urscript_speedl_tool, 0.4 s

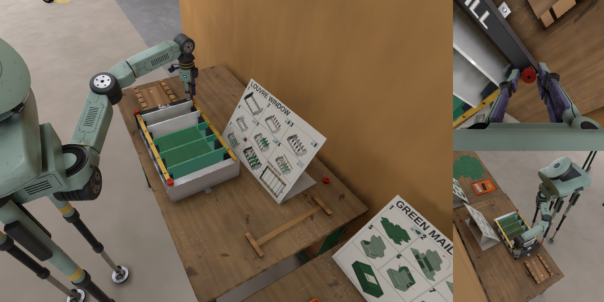R -173 755 1095, 0 100 0, 16 0 99, 34. Base. Camera 871, 0 72 69, 100 0 0

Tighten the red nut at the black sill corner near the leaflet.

speedl(in_tool([0.000, 0.000, 0.001, 0.00, 0.00, -1.11]), a=5)
rq_move(255)
set_base([0.000, 0.000, 0.000])
